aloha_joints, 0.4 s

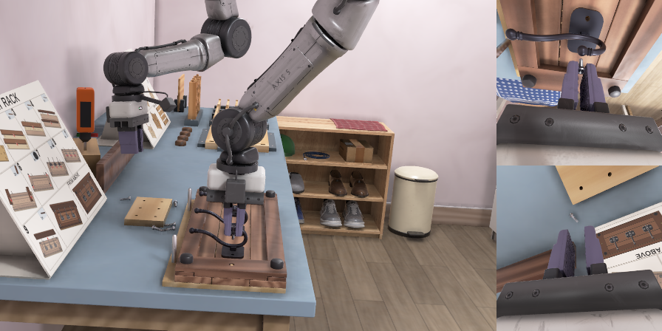R joints -16 19 -48 109 8 -84 62, 148 -75 129, -10 8 -99, 22 97 6, 17. L joints -62 19 -13 104 -4 -40 115, -90 263 83, 0 -1 -100, -100 1 0, 8. Torso joints 761. Base. Camera -96 1296 462, -1 -97 -25, -100 0 6
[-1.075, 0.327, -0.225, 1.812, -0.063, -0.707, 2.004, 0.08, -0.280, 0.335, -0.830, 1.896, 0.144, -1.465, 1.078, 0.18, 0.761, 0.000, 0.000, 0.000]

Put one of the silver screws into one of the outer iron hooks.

[-1.071, 0.323, -0.225, 1.805, -0.066, -0.710, 2.004, 0.00, -0.152, 0.347, -0.944, 1.697, 0.080, -1.331, 0.873, 0.18, 0.762, 0.000, 0.000, 0.000]
